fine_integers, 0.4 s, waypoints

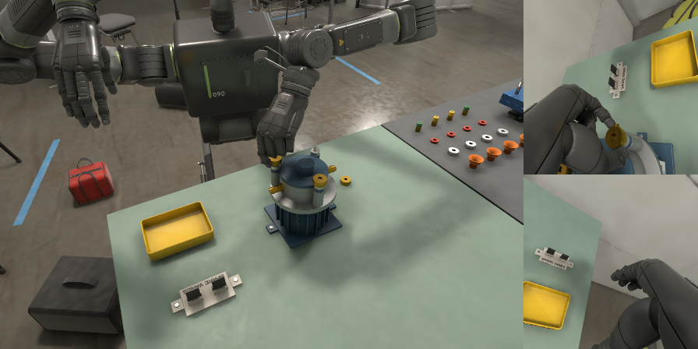R 435 -249 1129, 0 0 -100, 100 0 0, 96, tips 15 -12 123, 21 106 124, 4 106 125, -13 107 122, -28 104 102. L 479 53 982, 0 1 -100, -70 71 1, 17, tips 17 -25 125, 16 -68 125, 7 -45 63, -10 -43 56, -22 -42 51. Base. Camera 1037 -51 1417, -76 10 -65, 17 98 -5
43540,-24943,112904,-22200,-22206,39,9600,1497,-1203,12307,2111,10564,12424,396,10632,12533,-1254,10667,12163,-2814,10435,10223,47943,5286,98206,-11947,29008,130,1699,1658,-2466,12450,1557,-6834,12494,659,-4497,6286,-989,-4260,5591,-2163,-4157,5110,0,0,0

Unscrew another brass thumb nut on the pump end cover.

43531,-24930,112929,-22204,-22212,32,9600,1492,-1200,12307,2112,10562,12425,393,10631,12533,-1256,10666,12164,-2816,10434,10224,48022,5246,98158,-824,31428,40,2009,1606,-2208,12450,1561,-7043,12493,659,-4345,6908,-987,-3993,6053,-2167,-4045,5469,4,0,0
